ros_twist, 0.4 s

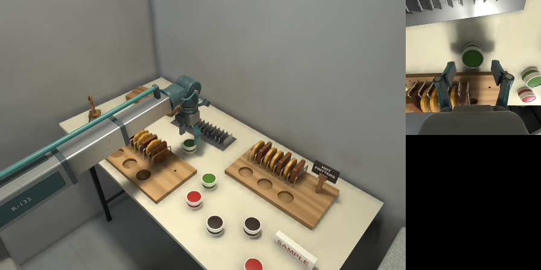R 830 2 855, 0 0 -100, 2 -100 0, 72. Base. Camera 224 -673 1636, 54 54 -65, 70 -71 0

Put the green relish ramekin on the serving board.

twist: {linear: {x: -0.004, y: 0.003, z: -0.050}, angular: {x: 0.00, y: 0.00, z: 0.00}}
gripper: {position: 0.072}
cmd_vel: {linear: {x: 0.000, y: 0.000}, angular: {z: 0.000}}
